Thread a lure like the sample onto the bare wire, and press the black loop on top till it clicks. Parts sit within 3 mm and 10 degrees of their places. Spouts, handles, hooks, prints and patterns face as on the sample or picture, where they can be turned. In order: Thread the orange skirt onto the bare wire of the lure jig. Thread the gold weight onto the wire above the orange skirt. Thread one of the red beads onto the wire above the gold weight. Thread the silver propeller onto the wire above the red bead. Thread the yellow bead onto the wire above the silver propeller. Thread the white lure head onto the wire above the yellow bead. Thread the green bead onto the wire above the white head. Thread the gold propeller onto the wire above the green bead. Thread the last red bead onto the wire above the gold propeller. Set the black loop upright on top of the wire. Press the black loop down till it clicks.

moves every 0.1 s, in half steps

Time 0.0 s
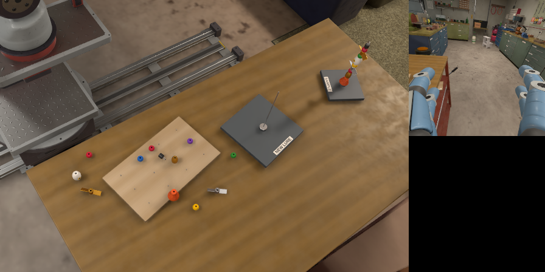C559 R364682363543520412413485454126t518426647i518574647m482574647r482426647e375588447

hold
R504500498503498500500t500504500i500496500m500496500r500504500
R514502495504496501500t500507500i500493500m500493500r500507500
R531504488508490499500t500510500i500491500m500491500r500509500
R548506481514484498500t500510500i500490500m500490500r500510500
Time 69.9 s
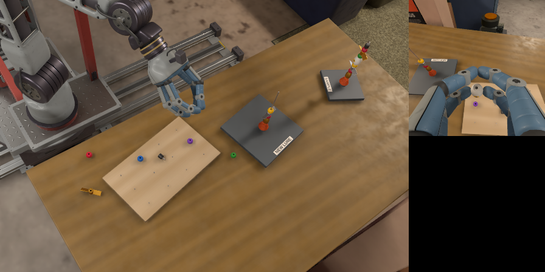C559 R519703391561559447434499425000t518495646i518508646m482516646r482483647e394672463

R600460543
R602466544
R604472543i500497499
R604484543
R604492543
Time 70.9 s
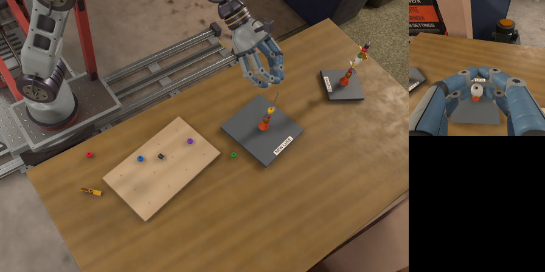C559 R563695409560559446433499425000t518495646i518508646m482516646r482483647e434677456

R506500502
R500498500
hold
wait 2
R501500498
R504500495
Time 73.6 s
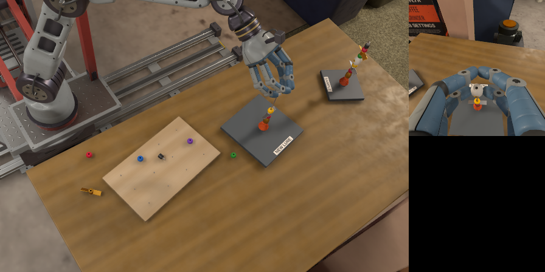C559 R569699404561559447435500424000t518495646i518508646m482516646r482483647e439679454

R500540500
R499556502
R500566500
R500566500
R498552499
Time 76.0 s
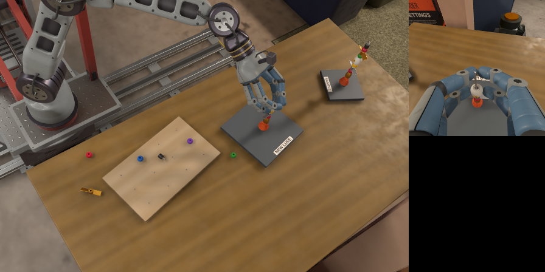C559 R569716404561559447435500424003t518492646i518510645m482517646r482482646e438678454

Rt500484501i500514502m500507501r500494501
Ri500509501
Rm500502500
Rt500499500i500501500r500499500
hold
R495494504501498498500
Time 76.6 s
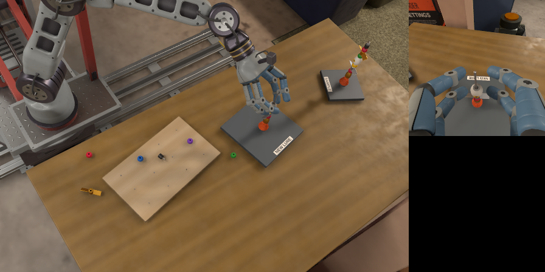C559 R569716404561559447435500424032t518476647i518524647m482523646r482477647e438678454

R487486511501496498500
R477478518503488500500
R470478525505480504500
R462486522506472505500
R461496516508468506500
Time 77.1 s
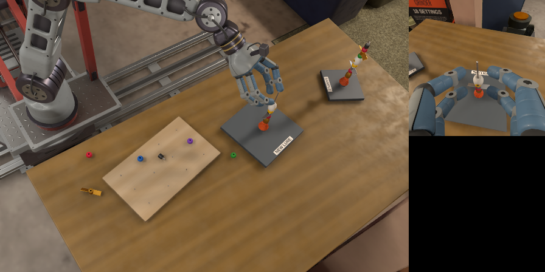C559 R564712409567561457445501416032t518476647i518524647m482523646r482476647e429676455

R465512497508468503500
R475526480508472503500
R480538463504476501500
R483542456504480498500
R480544453504482495500
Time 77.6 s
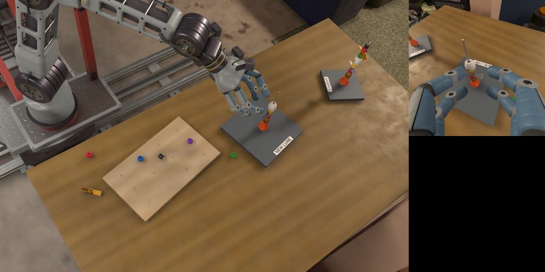C559 R557719405574563476466505406032t518476647i518524647m482523646r482476647e423674452

R481546452502484494500
R480544453499488492500
R481546454496492492500
R481544454494494491500
R481546454491496491500
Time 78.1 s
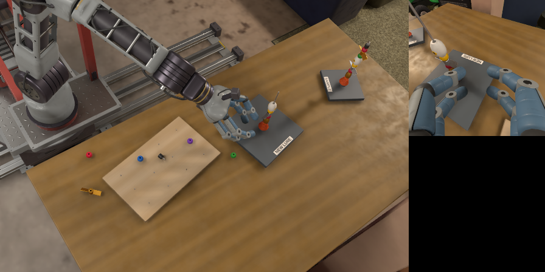C559 R552730393579558483475506403032t518476647i518524647m482523646r482476647e422674449

R480546456491498491500
R480544459490500493500
R486536465491502496500
R490526476
R495514486497502500500
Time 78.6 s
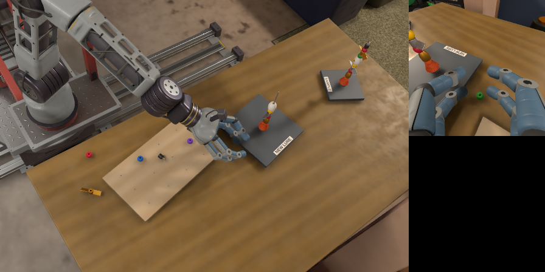C559 R548740384582553480476500403032t518476647i518524647m482523646r482476647e422675446

hold
hold
hold
hold
R500510500t500502500i500498500m500499500r500502500
R500518500t500505500i500494500m500496500r500505500
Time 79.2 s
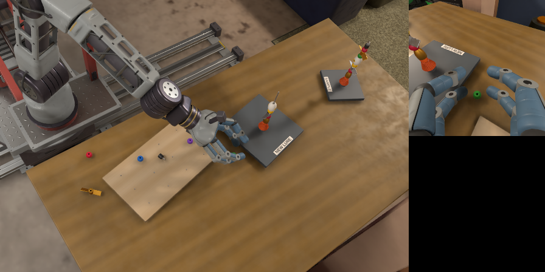C559 R548741383582553479475500403031t518476647i518524647m482523646r482477647e423675446

R500524500t500505500m500495500r500505500
R499522502t500505500i500494500m500495500r500505500
R500516500t500505500i500494500m500495500r500506500
R500506500t500505500i500494500m500495500r500505500
Rt500505500i500494500m500495500r500506500
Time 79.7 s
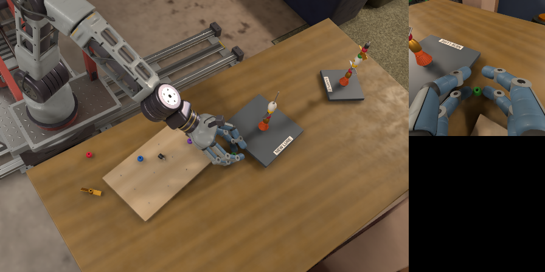C559 R548745384582553479475500403014t518485647i518515647m482516646r482485647e424675445

Rt500505500i500494500m500495500r500506500
Rt500505500i500494500m500498500r500503500
Rt500505500i500494499m500500499r500500499
Rt500505500i500494499m500500499r500500499
Ri500498499m500498499r500503499
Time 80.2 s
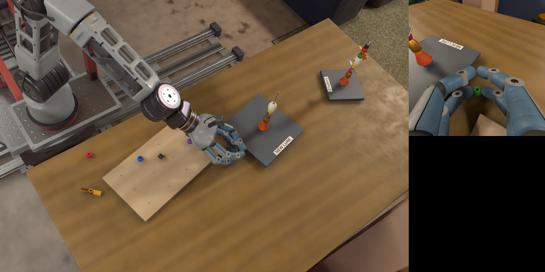C559 R548745384582553479475500403000t518492647i518507647m482515647r482486647e424675445

Rt500503498i500495497m500493498r500508497
Rt500502498
Ri500495498r500507498
hold
hold
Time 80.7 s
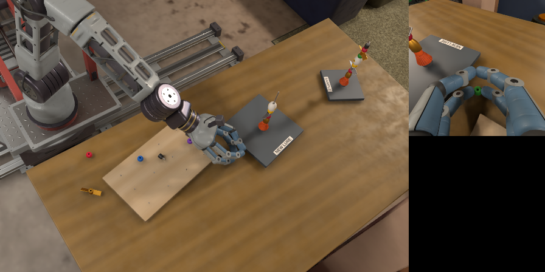C559 R548745384582553479475500403000t518493646i518505646m482514646r482488647e424675445

hold
R500488500
R502472501
R503442502
R507420507
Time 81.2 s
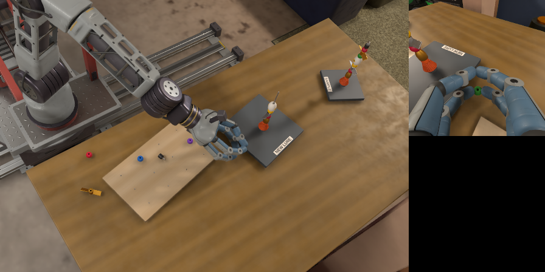C559 R548740384582553479475500403000t518492646i518505646m482514646r482488647e422675446

R511398513
R515390516500502500500
R517382517
R520384520
R524396525502502501500
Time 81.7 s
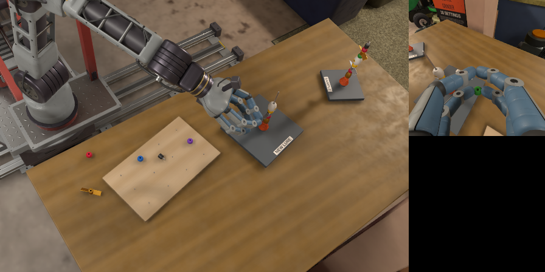C559 R552710388582553478474499403000t518492646i518505646m482514646r482488647e419674449

R531410532
R542430545500504500500
R550450554
R557472561500504497500
R557488558501504498500
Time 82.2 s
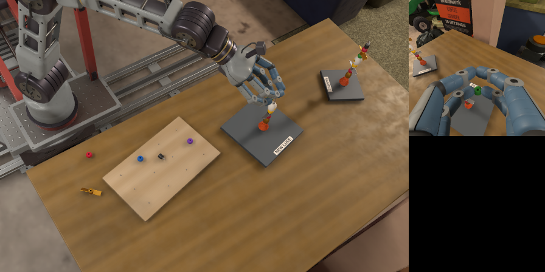C559 R564696400581553475471500404000t518492646i518505646m482514646r482488647e425675450

R545498547500504500500
R529502531
R514502515
R505500506
hold
hold
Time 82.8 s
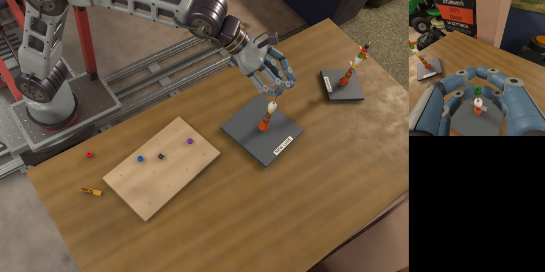C559 R569696405580554474470500405000t518492646i518505646m482514646r482488647e430676451

hold
R498502499
R500506500
R500510500
R500512500
R498512499
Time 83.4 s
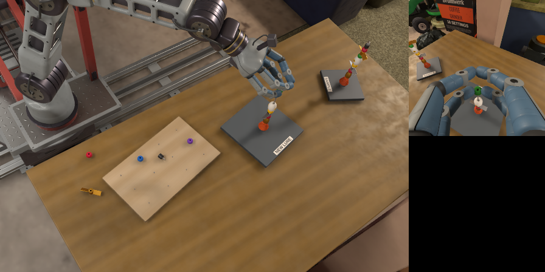C559 R569698405580554474470500405000t518492646i518505646m482514646r482488647e430676451

R500512500
R500510500
hold
hold
hold
R500508500
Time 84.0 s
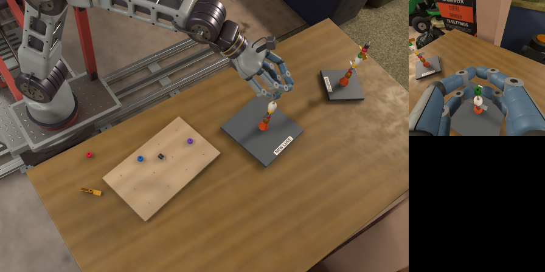C559 R569700405580554474470500405000t518492646i518505646m482514646r482488647e430676451

R500520500
R500538500500502500500
R500548500
R500546500
R500532500
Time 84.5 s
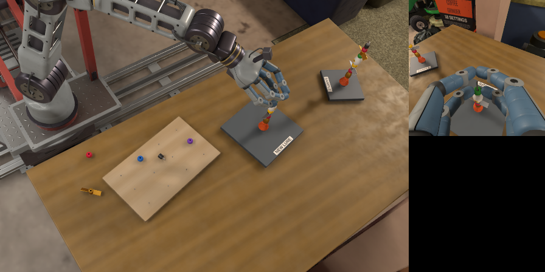C559 R569708405580554474469500405000t518492646i518505646m482514646r482488647e429676451

R500516500
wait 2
Rt500502499
Rt500498500i500501500m500497499r500502499
Rt500491500i500510500m500503499r500495499
Rt500487500i500516500m500507500r500491499
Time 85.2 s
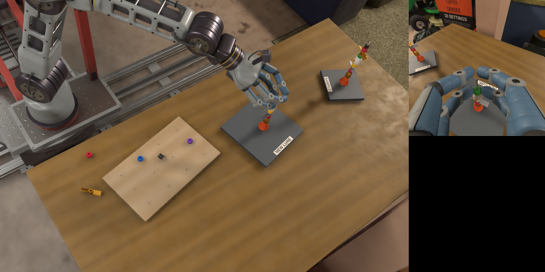C559 R569710405580554474469500405002t518489646i518507646m482515646r482487647e429676451

Ri500514501m500508501r500491500
Rm500505501
hold
Rr500499500
R497498500i500501500
R490492503
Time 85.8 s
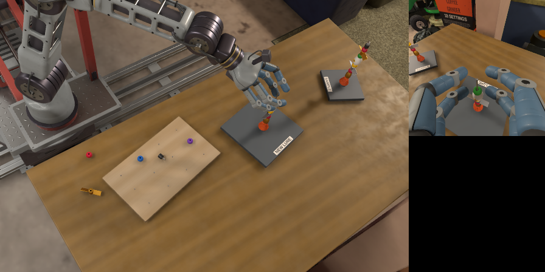C559 R569710405580554474469500405027t518479646i518521647m482521647r482478647e429676451

R478484506
R455478512
R431480514
R410494494
R402516471502502501500
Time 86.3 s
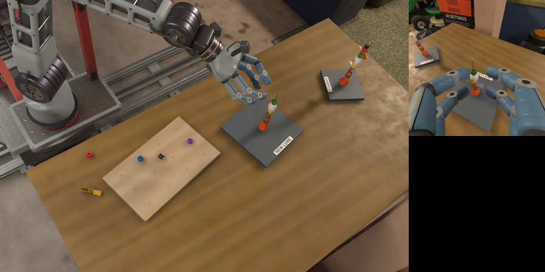C559 R554707406580553473469500405027t518479646i518522647m482521647r482478647e417673455

R399530452502504501500
R399534445500504503500
R400534440500504503500
R400534440500506503500
R399536442
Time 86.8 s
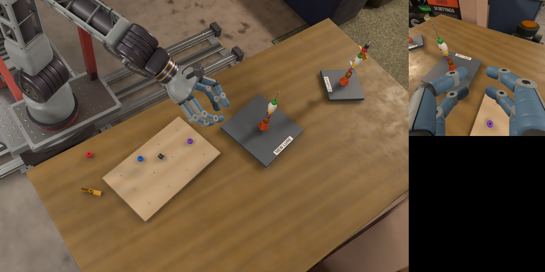C559 R531714394579554471466500406027t518479646i518522647m482521647r482478647e400672460

R401536443500504503500
R402536441500504503500
R402536441500506503500
R400536440
R399536442499504502500
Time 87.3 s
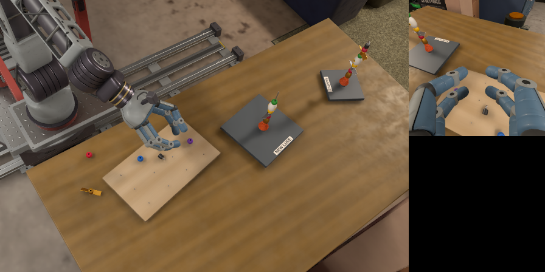C559 R506723381577555469463501407027t518479646i518522647m482521647r482478647e393672468

R400536440499506502500
R402536441500506503500
R402536441
R401536443500504503500
R400536440500506503500
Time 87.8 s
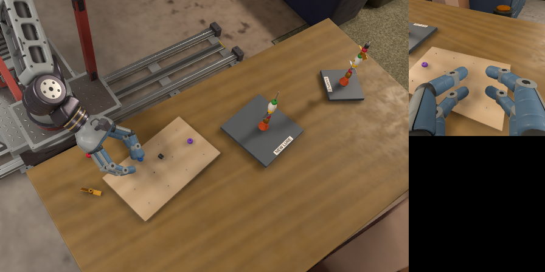C559 R478733365575556466459500409027t518479646i518522647m482521647r482478647e396672471

R402536441500506503500
R408532446
R420528454499504502500
R443522466
R464514479
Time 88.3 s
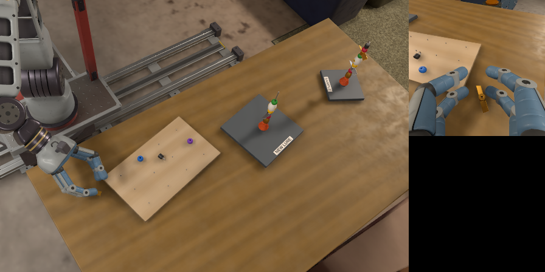C559 R459740355574557464456500410027t518479646i518522647m482521647r482478647e400672465

R484508488
hold
hold
hold
R500508500t500503500i500496500m500496500r500503500
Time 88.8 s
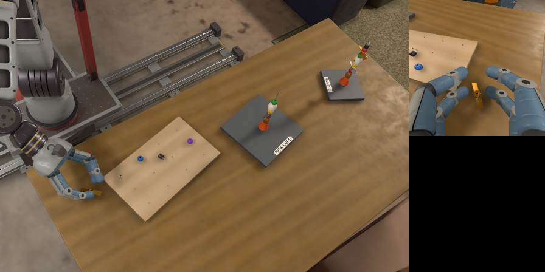C559 R456741353574557464456500410027t518479646i518522647m482521647r482478647e400672464

R500518500t500504501i500494500m500494500r500505500
R500524500r500505500
R502522501t500505500i500494500m500494500r500505500
Rt500506500i500494500m500494500r500505500
Rt500506500i500494500m500494500r500505500
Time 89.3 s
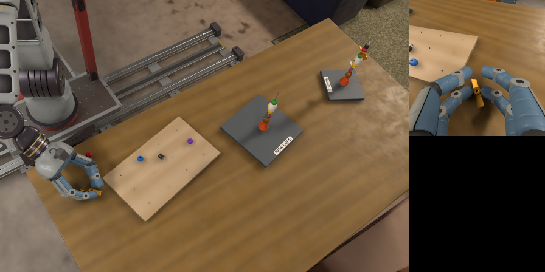C559 R457745353574557464456500410010t518487647i518513647m482513647r482485647e400672462

R500500500t500505500i500494500m500494500r500505500
Rt500506500i500494500m500499500r500501500
Rt500506500i500494500m500499499
Rt500502499i500498499m500496498r500503499
Rt500503498i500494497m500490497r500509497
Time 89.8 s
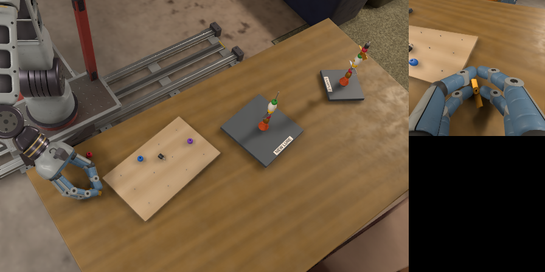C559 R457745353574557464456500410000t518493647i518507647m482511647r482486647e400672462

Rt500506496i500489494m500485494r500514494
Rt500510495i500484492m500481491r500519492
Rt500503498i500494497m500490496r500509496
Rt500501500i500497499m500493498r500506498
Ri500498499
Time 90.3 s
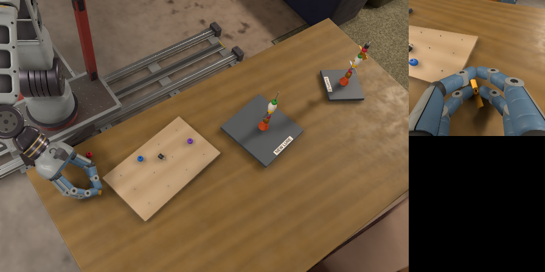C559 R457745353574557464456500410000t518493646i518505646m482510647r482487647e401672462

Rt500501499m500493497r500507498
hold
R500494500
R500482500
R509464504500498500500t500502499
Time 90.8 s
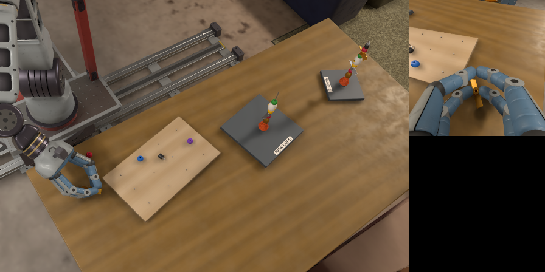C559 R457744353574557464456500410000t518492646i518506646m482510647r482486647e400672463

R526448512500494500500
R550440524500488500500
R575442537500480500500i500497499
R593446545500474500500
R599446547500472500500
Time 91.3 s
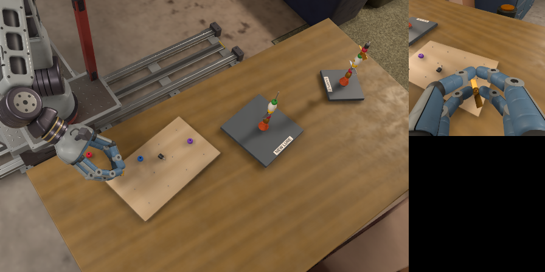C559 R473729361578558475470499405000t518492646i518506646m482510647r482486647e399672465

R599446547501472498500
R598448549501472498500
R598448549501474498500
R598446549500474500500
R599448547500474500500
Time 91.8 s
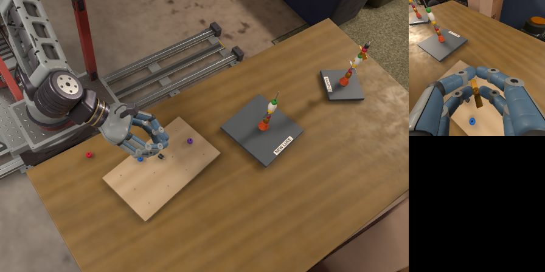C559 R498716373581558493492500400000t518492646i518506646m482510647r482486647e401672460

R599448547500472497500
R599448547500472497500
R598446549501472498500
R599448547501474498500
R599450547501474498500
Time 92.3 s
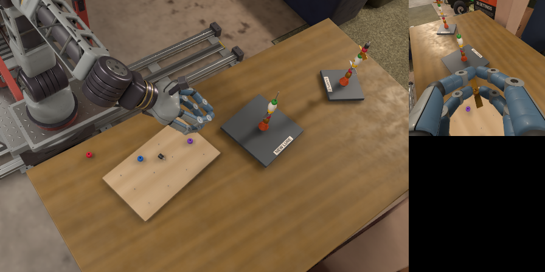C559 R524703385581558512515500401000t518492646i518506646m482510647r482486647e410672450

R599456547501472498500
R601464548501472498500
R603474549501472498500
R606484552500472497500
R603494549500472497500
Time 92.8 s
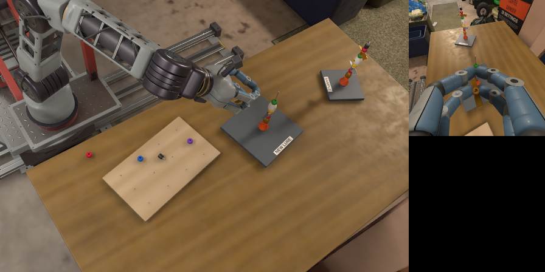C559 R547696396576558529536500407000t518492646i518506646m482510647r482486647e428678437

R595502546501474498500
R577504536501478498500
R553504526501486498500
R529500514501492498500
hold
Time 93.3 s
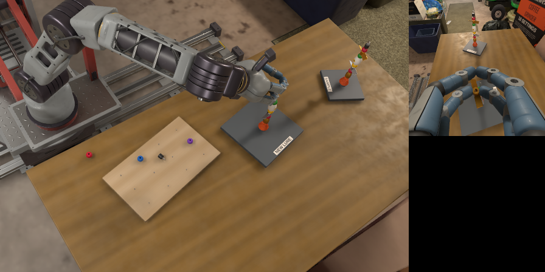C559 R564696405570557542551500414000t518492646i518506646m482510647r482486647e445686430

hold
hold
hold
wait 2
R504502501
R509502501
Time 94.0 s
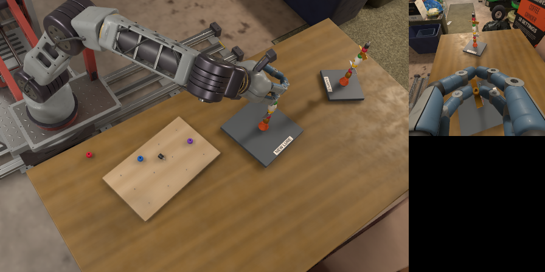C559 R564697405571557542551500414000t518492646i518506646m482510647r482486647e445686430

R513502502500498500500
R510500503
R512502504
R512502504
R513504502500498500500
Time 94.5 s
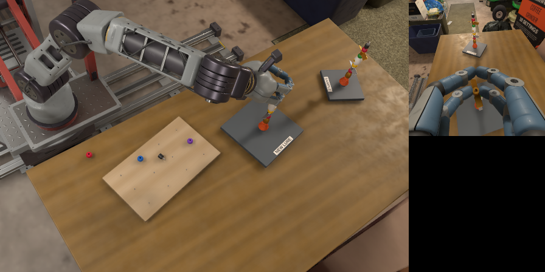C559 R567697405570557542551500414000t518492646i518506646m482510647r482486647e448688429

R512502501
R512502501
R509504501
R506508502
R502510501
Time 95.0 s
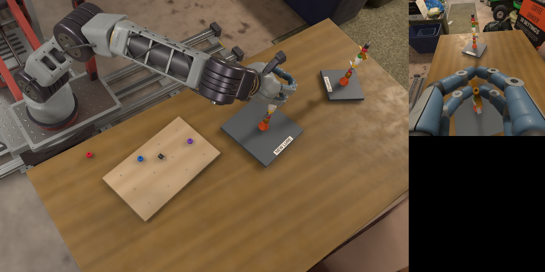C559 R570698405570557543552500415000t518492646i518506646m482510647r482486647e450689428

R500512500
R500510500
R500508500
hold
hold
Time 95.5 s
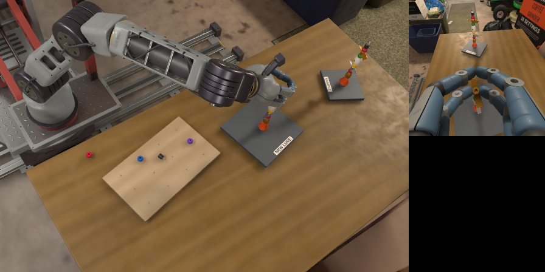C559 R570700406570557543552500415000t518492646i518506646m482510647r482486647e450689429

hold
R500506500
R500516500
R500528500
R500536500
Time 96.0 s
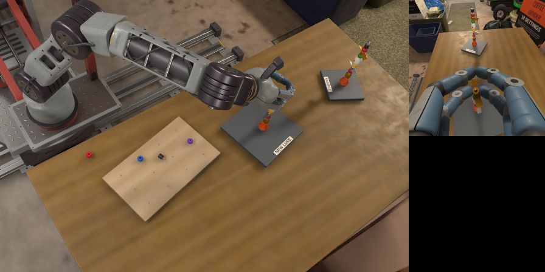C559 R570704406570557543552500415000t518492646i518506646m482510647r482486647e449688429

R500532500
R500524500
hold
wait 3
Rt500501500i500499499m500495498r500506498
Rt500494501i500506500m500502499r500500499
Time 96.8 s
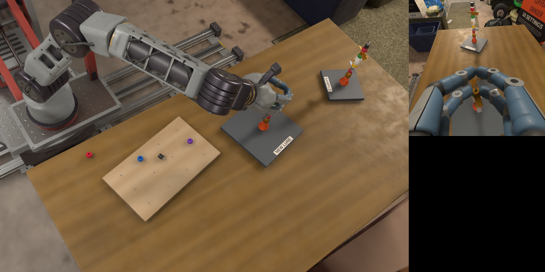C559 R570708406570557543552500415000t518492646i518506646m482510647r482486647e448688430

Rt500487501i500515501m500511500r500493500
Rt500485501i500517501m500513500r500491500
Rt500490500m500511500r500491500
Rr500495500
Rm500502500
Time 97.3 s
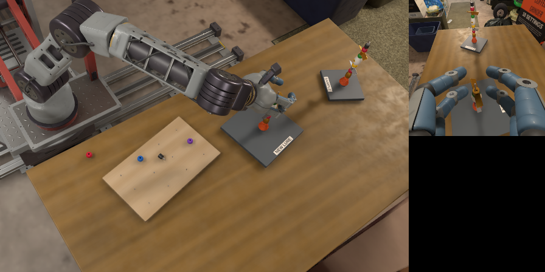C559 R570708406570557543552500415030t518477647i518523647m482523647r482477647e448688430

hold
R495496496
R489488492
R473480483
R452478470
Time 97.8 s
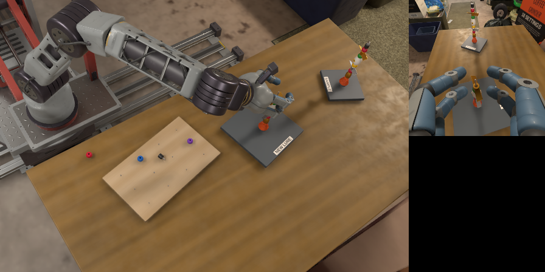C559 R566705403570557543552500415031t518476647i518524647m482524647r482476647e447687429

R428486463500504500500
R410504464500512500500
R398522471499522502500
R392534476499526502500
R389538479499528502500
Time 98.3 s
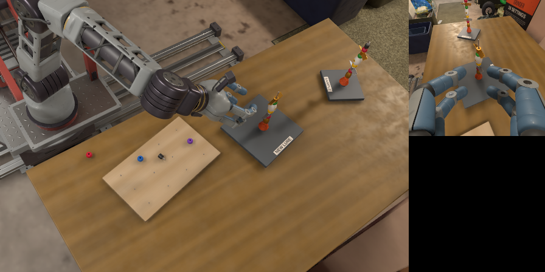C559 R545708396575557534541500409031t518476647i518524647m482524647r482476647e427678437

R392540479499528502500
R392540479499530504500
R392540479499530504500
R391538480500528503500
R391538480499528502500
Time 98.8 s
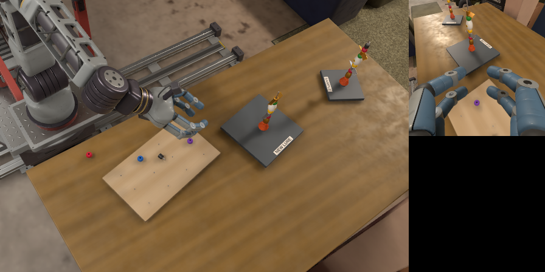C559 R515719391581558513515501401031t518476647i518524647m482524647r482476647e406672453

R392538479499528502500
R392538479500528503500
R394540480500530503500
R392540482500530503500
R392540479499530502500
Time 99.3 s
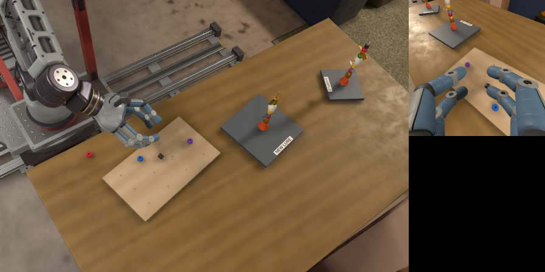C559 R488728386581558492490501400031t518476647i518524647m482524647r482476647e395672471

R393540477500528503500
R392538479500528503500
R394538480499528504500
R398536481498528503500
R408534480499526502500
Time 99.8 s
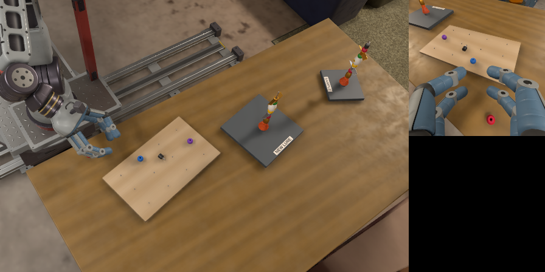C559 R461738381576559473467500406031t518476647i518524647m482524647r482476647e395675486

R427526485500520503500
R451518489500514503500
R472510495
R488504496500504500500
hold
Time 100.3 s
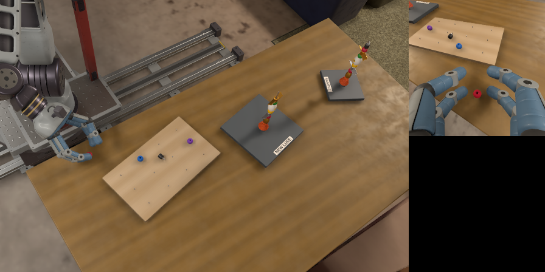C559 R452741379573559466458500409031t518476647i518524647m482524647r482476647e398676490

hold
hold
R500508500t500503500i500496500m500496500r500504500
R500518500t500505500i500495500m500495500r500506500
R500524500t500505500i500495500m500495500
R500522500t500505500i500495500m500495500r500506500
